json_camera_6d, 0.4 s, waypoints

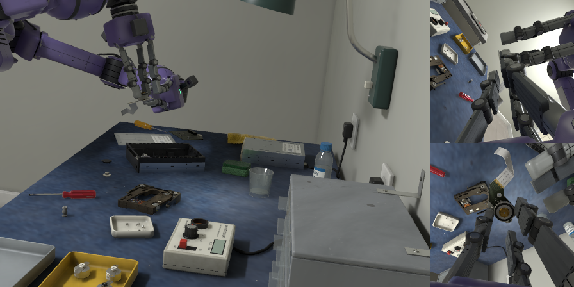R -168 -130 1379, 23 97 11, 80 -25 55, 26. L -157 -114 1463, -17 15 -97, -23 -97 -10, 10. Camera 1221, 9 -97 -24
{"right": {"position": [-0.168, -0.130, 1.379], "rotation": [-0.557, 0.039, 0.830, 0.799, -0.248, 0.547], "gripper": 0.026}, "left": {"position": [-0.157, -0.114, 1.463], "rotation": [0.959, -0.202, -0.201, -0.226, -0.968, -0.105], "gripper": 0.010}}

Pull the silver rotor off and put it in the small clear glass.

{"right": {"position": [-0.168, -0.130, 1.379], "rotation": [-0.557, 0.038, 0.830, 0.799, -0.249, 0.548], "gripper": 0.000}, "left": {"position": [-0.161, -0.111, 1.447], "rotation": [0.958, -0.203, -0.201, -0.227, -0.968, -0.106], "gripper": 0.010}}
